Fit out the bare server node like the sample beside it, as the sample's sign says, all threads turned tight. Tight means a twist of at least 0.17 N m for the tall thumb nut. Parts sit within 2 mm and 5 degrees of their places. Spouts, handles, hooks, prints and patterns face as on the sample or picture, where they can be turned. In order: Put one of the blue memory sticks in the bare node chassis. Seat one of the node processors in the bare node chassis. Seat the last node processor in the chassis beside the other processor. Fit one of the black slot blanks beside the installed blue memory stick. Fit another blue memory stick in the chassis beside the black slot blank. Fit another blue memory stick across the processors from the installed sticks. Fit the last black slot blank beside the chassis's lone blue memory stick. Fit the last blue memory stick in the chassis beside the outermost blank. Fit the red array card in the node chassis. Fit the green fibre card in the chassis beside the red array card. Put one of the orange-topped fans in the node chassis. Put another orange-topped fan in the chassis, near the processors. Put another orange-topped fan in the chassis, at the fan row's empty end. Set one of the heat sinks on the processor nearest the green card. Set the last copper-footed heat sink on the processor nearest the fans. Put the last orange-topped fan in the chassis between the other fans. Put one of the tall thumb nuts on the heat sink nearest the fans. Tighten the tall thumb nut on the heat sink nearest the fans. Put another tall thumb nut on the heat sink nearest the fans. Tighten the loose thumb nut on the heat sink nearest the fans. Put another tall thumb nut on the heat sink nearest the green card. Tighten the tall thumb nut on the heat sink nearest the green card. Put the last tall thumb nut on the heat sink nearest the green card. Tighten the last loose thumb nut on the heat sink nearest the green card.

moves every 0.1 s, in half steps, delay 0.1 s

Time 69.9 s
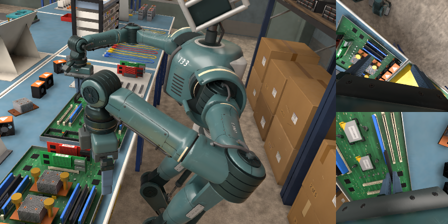C530 R419651523500600501400500509006e466597582 L476618372500600500538500407110e542587349

R478526415
R485530439
R492528467
R498522486
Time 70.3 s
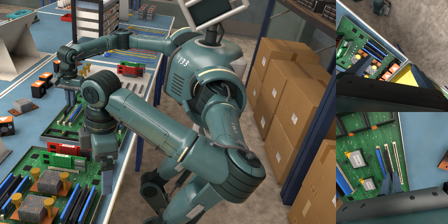C530 R415657509500600501400500508006e460600570 L476618372500600500538500407110e542587349

R500512497
hold
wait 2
R502502501
R502506501501500498500
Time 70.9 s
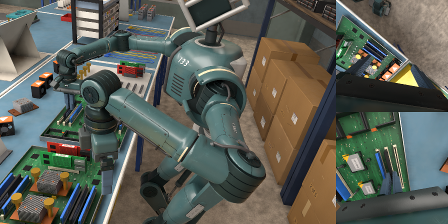C530 R415658509500600500400500508006e460600569 L476618372500600500538500407110e542587348

R500510503
R500514500
R500514500
R500514500
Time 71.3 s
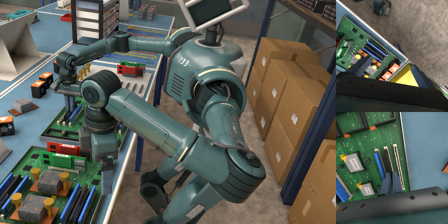C530 R415661509500600501400500509006e460602569 L476618372500600500538500407110e542587348

R500514500
R500514500
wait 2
R500522500
R500530500
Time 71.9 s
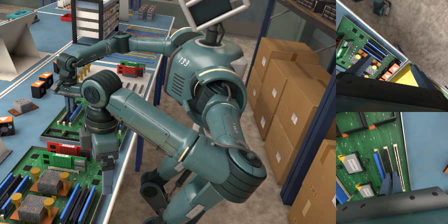C530 R415662509500600501400500508006e460602569 L476618372500600500538500407110e542587349

R500536500
R499540502
R500544503
hold
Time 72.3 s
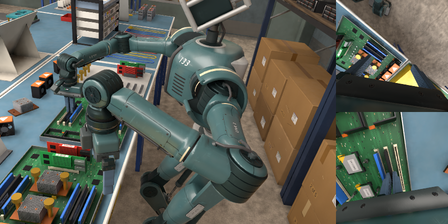C530 R415662509499600501400499508006e460602569 L476618372500600500538500407110e542587349

R500546503
R499544502
R499534502
R500522500
R500508500
R500496500
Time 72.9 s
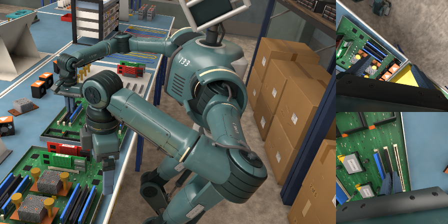C530 R415662509500600501400500508006e460602569 L476618372500600500538500407110e542588348

R500492500
hold
hold
R500492500500500500510
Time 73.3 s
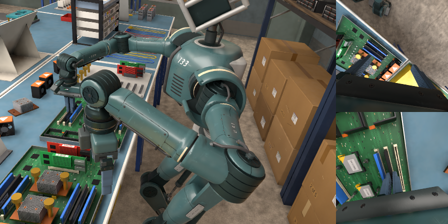C530 R415662509500600501400500508006e460602569 L475618372500600500538500407110e542588348

R500492500500500500508
hold
hold
R500498503
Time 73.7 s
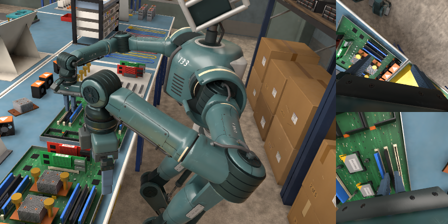C530 R415661509500600501400500508014e460602569 L476618372500600500538500407110e542587349

R502488504
R505474514
R511462533
R519456559500500500506
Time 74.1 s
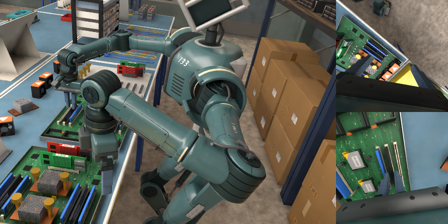C530 R416657511500600501400500508014e461600571 L476618372500600500538500407110e542587349

R529456583
R537462602e555476587
R540470611e565480587
R542478615e576486585
